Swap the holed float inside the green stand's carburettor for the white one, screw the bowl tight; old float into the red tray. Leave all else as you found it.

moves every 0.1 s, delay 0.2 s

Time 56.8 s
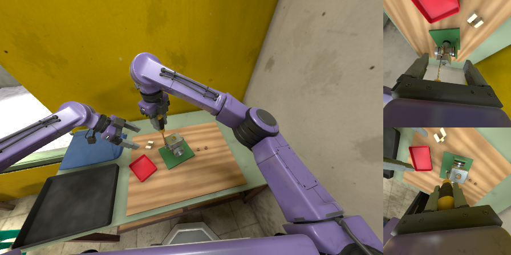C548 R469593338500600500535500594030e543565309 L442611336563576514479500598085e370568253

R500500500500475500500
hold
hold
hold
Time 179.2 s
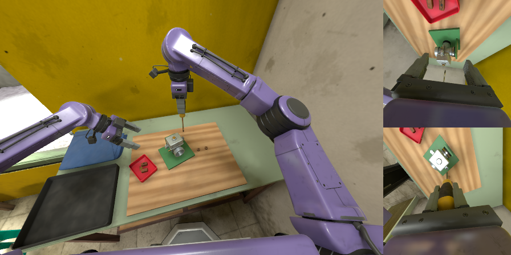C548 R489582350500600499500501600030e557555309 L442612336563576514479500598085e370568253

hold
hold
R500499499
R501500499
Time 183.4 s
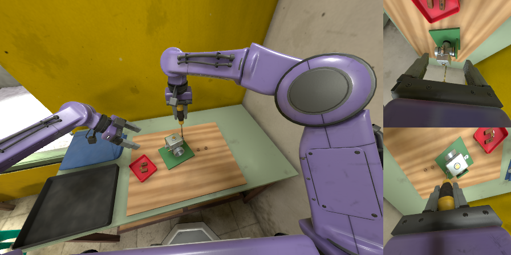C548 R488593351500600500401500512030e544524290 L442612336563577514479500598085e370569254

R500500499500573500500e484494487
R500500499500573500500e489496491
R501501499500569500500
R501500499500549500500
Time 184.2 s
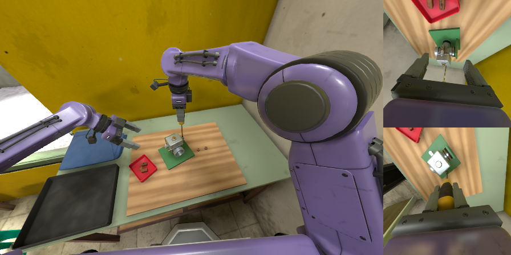C548 R489593350500600500499500600030e536521283 L442612336563577514479500598085e370568253

R501498500500494500500
R501496499500486500500
R501495500500465500500e513501508
R500496500499446500500e518504513
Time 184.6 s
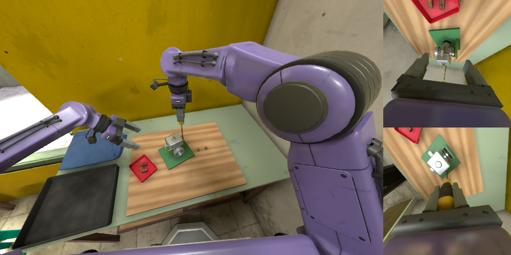C548 R489593350500600500498500600030e536521283 L442612336563577514479500598085e370568253

R500498501499432501500e521506516
R500499501499428501500
R499499501500427501500
R498499500500427500500e519511516
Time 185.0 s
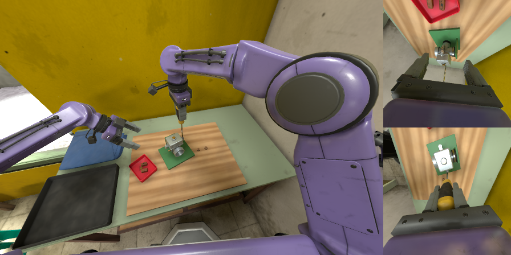C548 R489592350500600499437501577030e543523288 L442612336563577514479500598085e370568253

R499499500500427500500
R499500500500427500500
R500500500500426501500
R499500499500426501500e516516516
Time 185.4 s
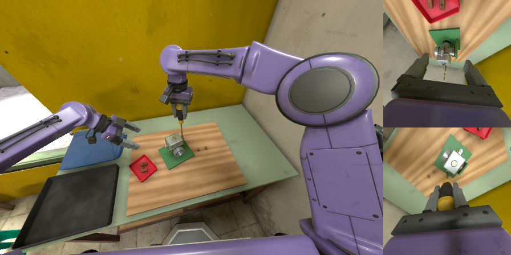C548 R488592350500600499400500499030e549527293 L442612336563577514479500598085e370568253

R499500498500426500500
R500500499500427500500
R500500499500427500500e512519514
R500500499500427500500
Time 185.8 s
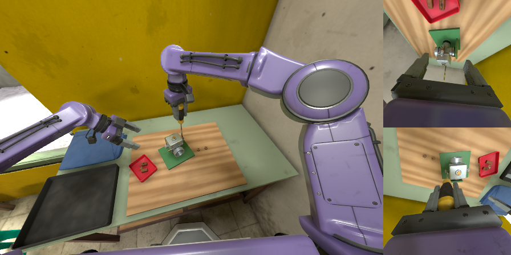C548 R488592350500600500439500421030e554532298 L442612336563577514479500598085e370568253

R500500499500427500500
R501500499500426500500e510522513
R501500498500426500500
R501500499500426500500
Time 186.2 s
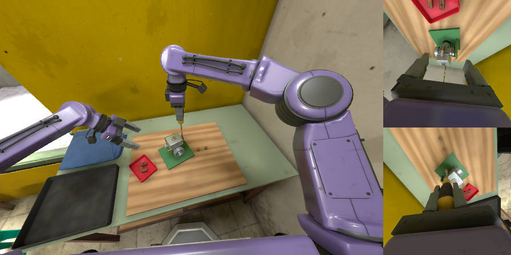C548 R488592350500600500523500403030e557539303 L442612336563577514479500598085e370568253

R501500499500427500500e506523510
R501500499500427500500
R501500499500427500500
R501500500499427500500e501525508
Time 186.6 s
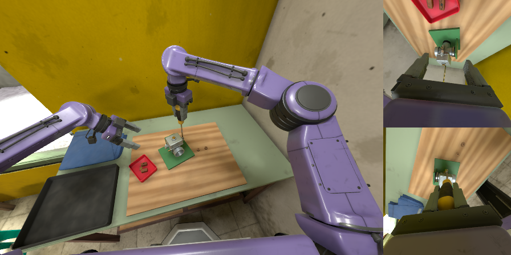C548 R488592349500600500591500458030e560547307 L442612336563577514479500598085e370569253

R501500500499426500500
R501500501499426500500
R501500501500426501500e497527507
R500500501500427501500
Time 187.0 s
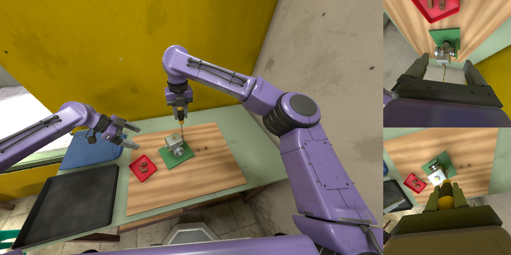C548 R489592349500600499590500544030e560555310 L442612336563577514479500598085e370568253

R500500500500427501500
R500501501500431500500e492523503
R500503500500451500500
R500504500
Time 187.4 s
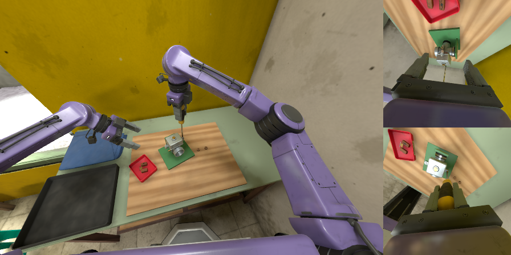C548 R489592350500600500522500598030e558564311 L442612336563577514479500598085e370568253

R501504500500499500500
R501502499500514500500
R500501499500535500500
R500501498500554499500e505483498
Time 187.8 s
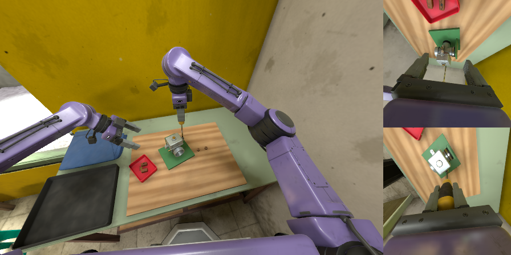C548 R489593350500600500493500600030e558567312 L442612336563577514479500598085e370568253

R500501499499568499500
R500501499499573500500
R500501499499574500500e504475495
R499501499499574500500
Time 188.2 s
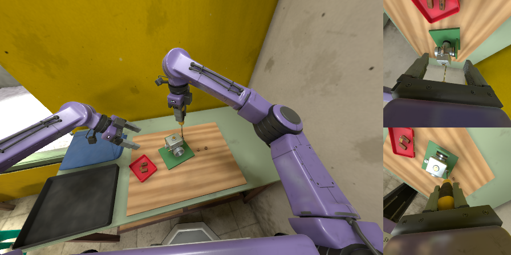C548 R489593350500600500554500584030e560560311 L442612336563577514479500598085e370569254

R499501499499573499500e499478494
R499501499499573499500
R499501499499573499500
R499501499499573500500e496477491
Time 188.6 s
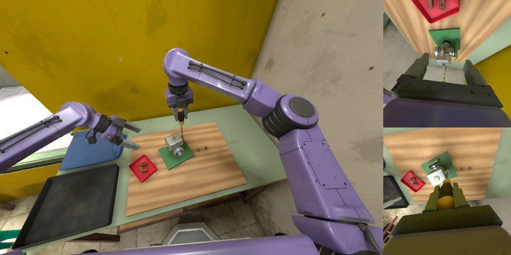C548 R488593350500600500600500510030e561552309 L442612336563577514479500598085e370569253

R499501499499574500500
R499501500499574500500e493480491
R499501500499574500500
R499501500499573500500e491481490
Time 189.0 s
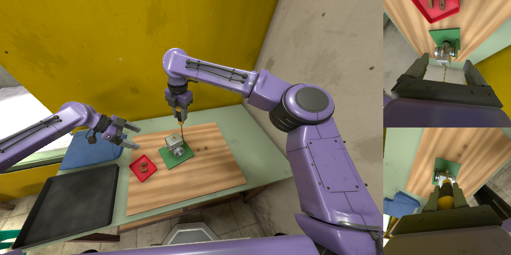C548 R488593350500600501570501428030e559542305 L442612336563577514479500598085e370568253

R499501500499573500500
R500501500499573500500
R500501500499573500500e488482487
R500501500499573500500
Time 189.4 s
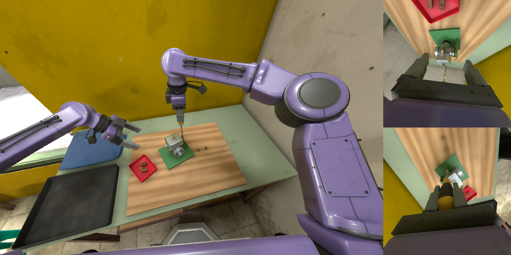C548 R488593350500600501487501401030e556535301 L442612336563577514479500598085e370568253

R500501500499573500500
R500501500499574500500e486485486
R500501499500574500500
R500501499500574500500
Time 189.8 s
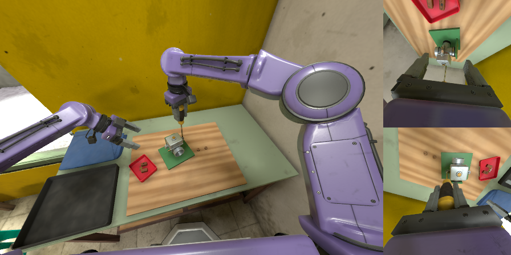C548 R488593351500600500415500448030e551529296 L442612336563577514479500598085e370568253

R501501499500573500500e485488485
R501501499500573500500
R501501499500573500500
R501501499500573500500
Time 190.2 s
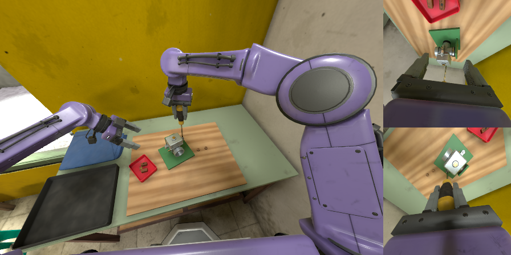C548 R489593350500600500406500534030e545525290 L442612336563577514479500598085e370569254

R500501499500573500500e481493485
R500501498500569499500
R500500499500549499500
hold
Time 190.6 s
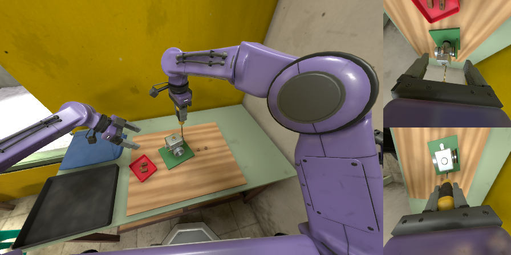C548 R489593350500600500468500595030e539522285 L442612336563577514479500598085e370568254

hold
hold
R501500499500500500500
hold
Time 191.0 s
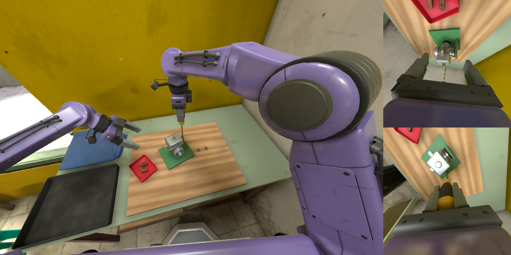C548 R489593350500600500500500600030e537521283 L442612336563577514479500598085e370568253

hold
R500498500499494500500
R500496500499485500500
R500495500499465500500
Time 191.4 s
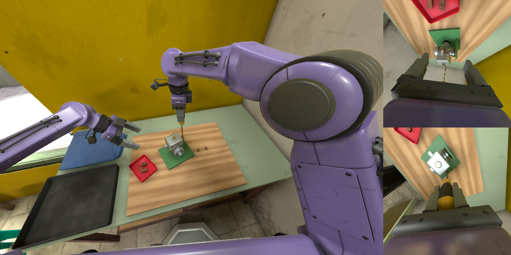C548 R489593350500600500500500600030e537521283 L442612336563577514479500598085e370569253

R500496500500446500500
R500498501500432500500e520506515
R500499501500428500500
R500500501500427501500
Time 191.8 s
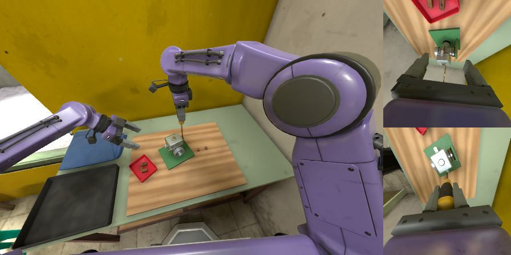C548 R489592350500600500455500589030e541522286 L442612336563577514479500598085e370568253

R499499501500427501500
R499499500500427500500e518513517
R499499499500427500500
R499500499500427500500
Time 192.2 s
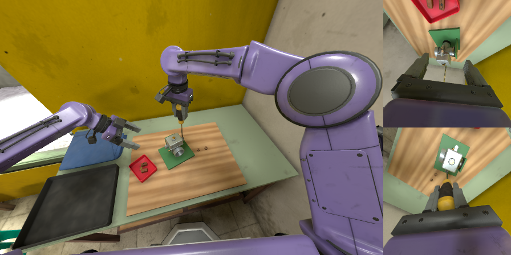C548 R488592350500600500402500521030e548526292 L442612336563577514479500598085e370568253

R499500499500426500500e515517515
R499500499500426500500
R500500499500426500500
R500500499500427500500e512519514
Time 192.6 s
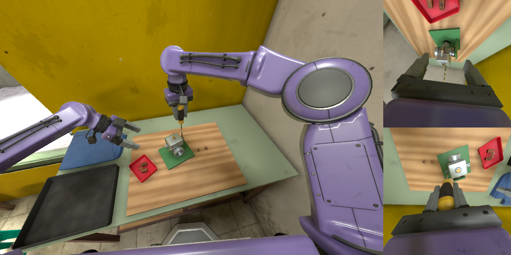C548 R488592350500600500422500437030e553531298 L442612336563577514479500598085e370569253

R500500499500427500500
R500500499500427500500
R501500499500427500500e508521513
R501500498500426500500
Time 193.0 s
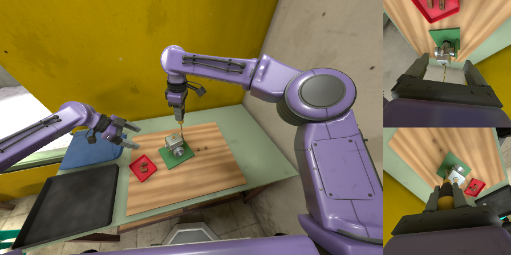C548 R488592350500600500501500400030e557538302 L442611336563577514479500598085e370568253

R501500499500426500500e507525512
R501500499500426500500
R501500500500427500500
R501500500500427500500e502524509
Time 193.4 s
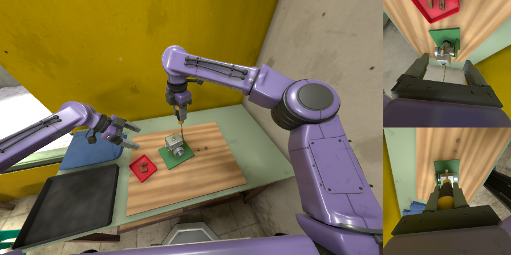C548 R488592349500600500579500439030e560546306 L442612336563577514479500598085e370569253

R501500500500427500500
R501500500500426500500e500527508
R501500500500427500500
R501500500500426500500e497526506
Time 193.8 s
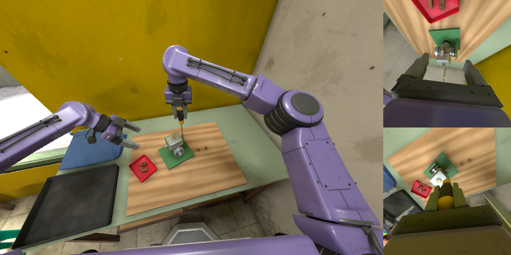C548 R489592350500600500597500523030e560554309 L442611336563577514479500598085e370568253

R500500500499427500500
R500500501499426500500e491528504
R500501501500431500500
R500503500500451500500
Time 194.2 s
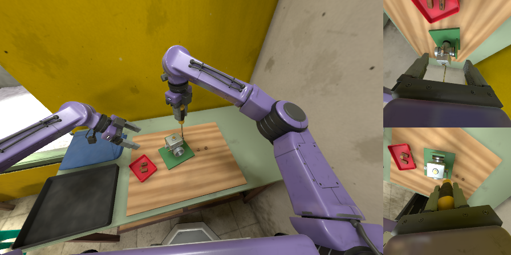C548 R489592350500600500552500585030e559561311 L442612336563577514479500598085e370568253

R500504500500477500500
R501504500500499500500
R500502500500513500500
R500502499500534500500
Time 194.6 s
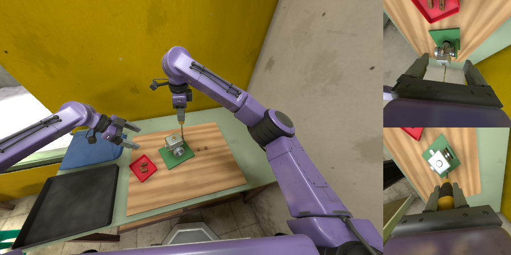C548 R489593350500600500490500600030e557568312 L442612336563577514479500598085e370568253

R500501498500554500500e508482498
R500501498500568500500
R500501499499573500500e504477497
R500501499499574500500
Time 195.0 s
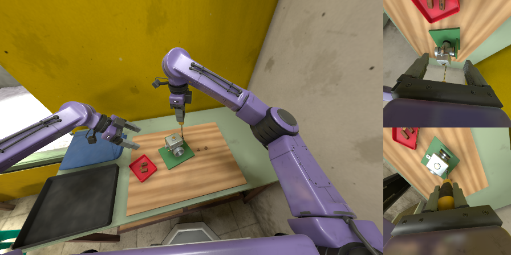C548 R489593350500600501534500594030e560563311 L442612336563577514479500598085e370568254

R499501499499574500500e502477495
R499501499499573499500
R499501499499573499500e498476493
R499501499499573499500
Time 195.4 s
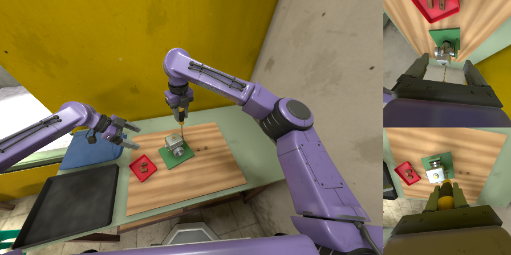C548 R489593350499600501595500532030e561554310 L442612336563577514479500598085e370568254

R499501499499573500500e496477492
R499501500499573500500
R499501500499574500500e493480491
R499501500499574500500
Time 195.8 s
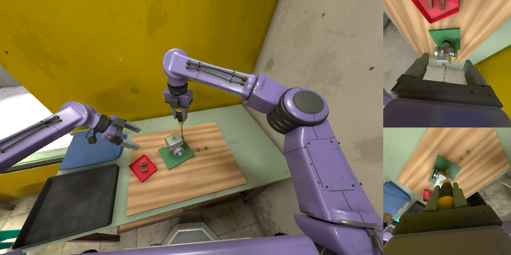C548 R488594350500600501590500456030e560548307 L442612336563577514479500598085e370569253

R499501500499574500500
R500501500499573500500e491480488
R500501500499573500500
R500501500499573500500
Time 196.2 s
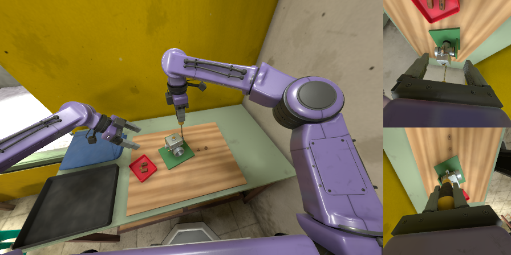C548 R488593350500600501510501400030e557538302 L442612336563577514479500598085e370568253

R500501500499573500500e488482487
R500501500499573500500
R500501499499574500500
R500501499499574500500e486486486
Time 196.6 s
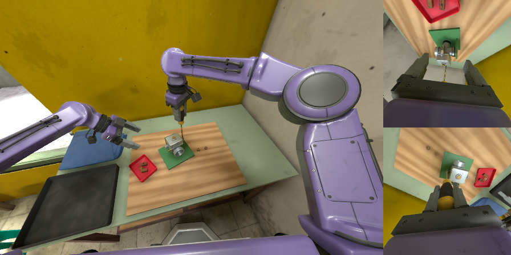C548 R488593350500600500429500430030e553531298 L442612336563577514479500598085e370568253

R500501499500574500500
R501501499500573500500
R501501499500573500500
R501501499500573500500e483490485
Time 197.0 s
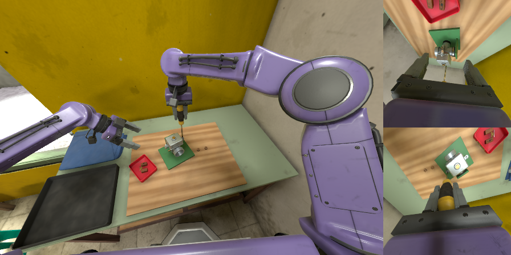C548 R488594350500600500400500501030e549527294 L442612336563577514479500598085e370568253

R500501499500573500500
R500501499500573499500
R501501499500569500500
R500500499500549499500
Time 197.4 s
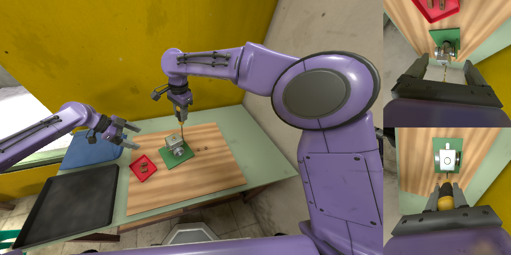C548 R489594350500600500448500585030e541522287 L442612336563577514479500598085e370568253

hold
hold
hold
R501500499500500500500
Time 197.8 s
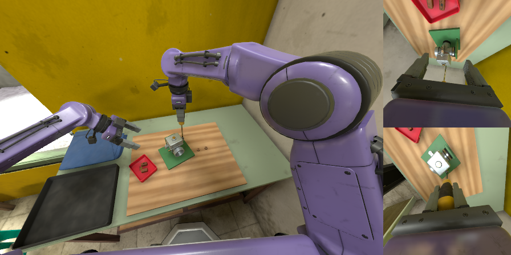C548 R489594350500600500499500600030e537522284 L442612336563577514479500598085e370568253

hold
hold
R501498500499494500500
R501495500499485500500
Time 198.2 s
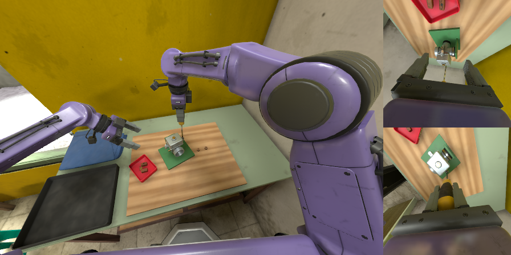C548 R489594350500600500500500600030e537521283 L442612336563577514479500598085e370568253

R500495500499465500500e513503509
R500496500500446500500e518505513
R499498501500432500500
R500499501500428500500
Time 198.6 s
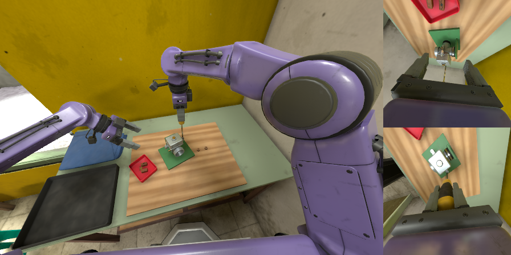C548 R489592350500600499474501597030e540522286 L442612336563577514479500598085e370569253

R499499501500427501500
R499500500500427501500e519511517
R499500500499427500500
R500500500500427500500
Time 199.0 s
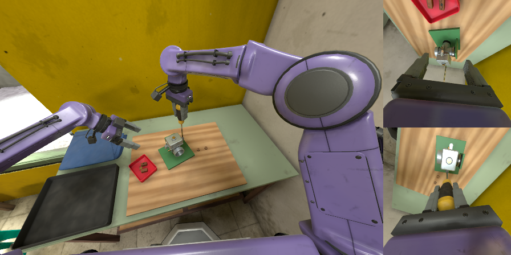C548 R488592350500600500409500542030e547525291 L442612336563577514479500598085e370568253

R500500500500427500500e516516516 L500500500
R499500499500426500500
R499499499500426500500
R499499499500426500500e513518514
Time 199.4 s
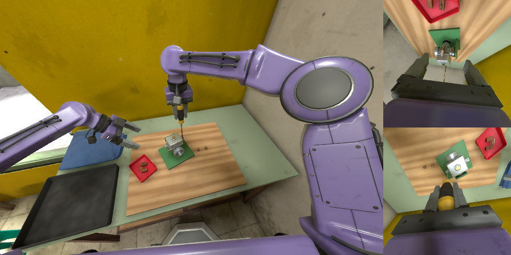C548 R488592350500600500410500456030e553530297 L442612336563577514479500598085e370568253

R500500499500427500500
R500500498500427500500
R500500499500427500500e510521513
R500499499500427500500
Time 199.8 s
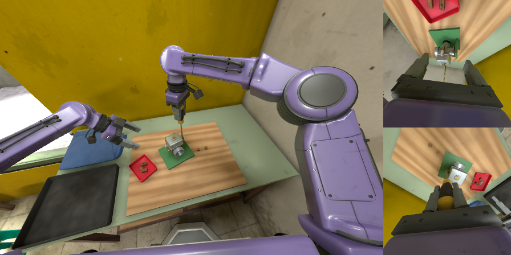C548 R488592350500600500479500402030e557537302 L442612336563577514479500598085e370568253

R501500499499427500500
R501500499499426500500e506524510
R501500499500426500500
R501500499500426501500e505526510
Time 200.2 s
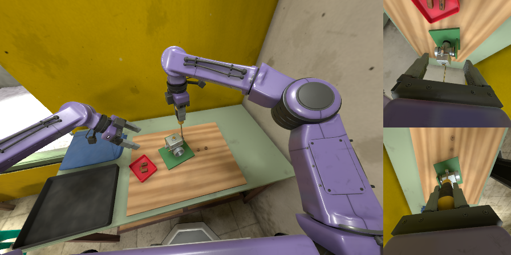C548 R488592350500600500554500416030e559542305 L442612336563577514479500598085e370569253

R501500500500427500500
R501500500500427500500e501526508
R501500500500427500500
R501500500500426500500e498527507
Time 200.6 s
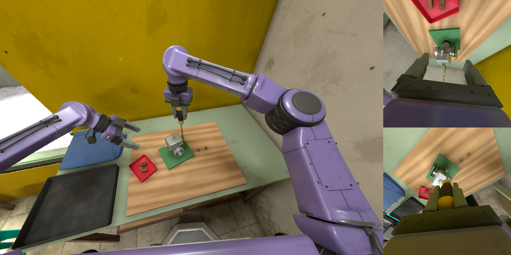C548 R488592350500600500600500501030e560553309 L442612336563577514479500598085e370568253

R501500500500426500500
R501500500500426500500
R501500501499427500500e493524503
R500501501499431500500
